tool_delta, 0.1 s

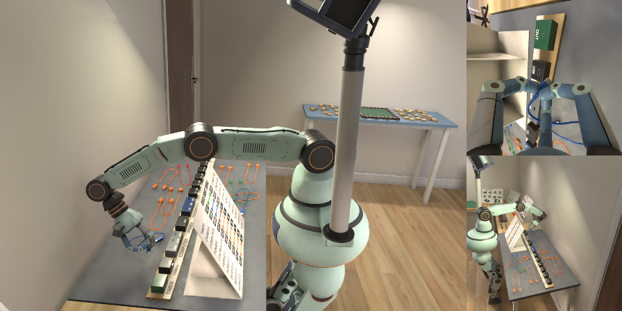R -248 756 915, 59 79 -18, -67 60 43, 5, tips 0 -17 132, 0 0 125, -9 10 133. Base. Camera 843, 2 41 91, 100 -4 0

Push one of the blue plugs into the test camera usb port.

R495480505502491532495t500509494i500500500m506485491 B500500500
